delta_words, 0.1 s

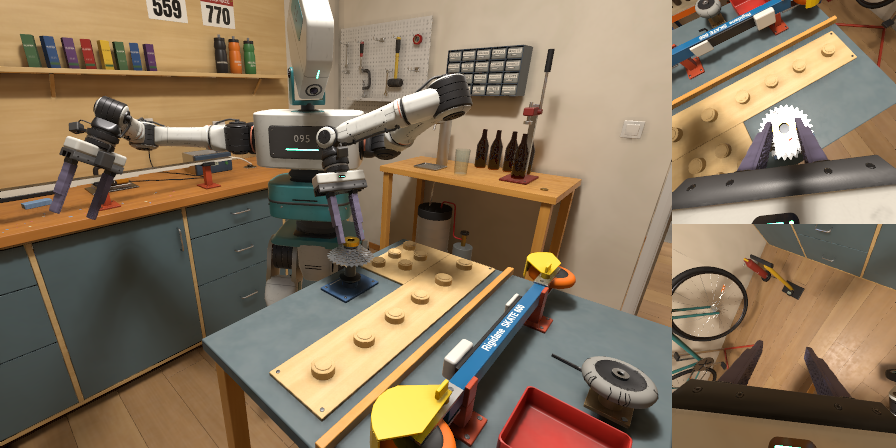R -633 279 810, -32 87 -39, 31 48 82, 77. L 37 347 808, 20 86 -46, -92 0 -39, 42. Base. Camera 481, 0 36 93, 100 0 0

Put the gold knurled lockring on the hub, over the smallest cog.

R right 0 L down 3 close 10
